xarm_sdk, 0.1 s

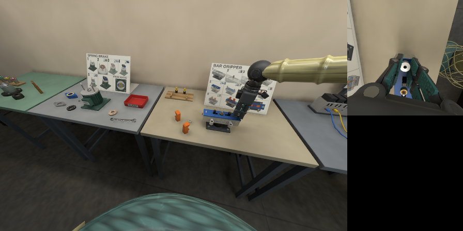R 685 -212 115, 0 0 -100, -97 23 0, 21. Base. Camera 131 19 532, 72 18 -67, 24 -97 0
arm.set_servo_cartesian([684.7, -212.3, 115.4, 179.9, 0.0, -103.0])
arm.set_gripper_position(157)
base.move(0.0, 0.0, 0.0)

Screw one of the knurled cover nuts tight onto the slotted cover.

arm.set_servo_cartesian([684.5, -211.4, 116.1, 179.8, 0.1, -129.5])
arm.set_gripper_position(0)
base.move(0.1, 0.0, 0.0)
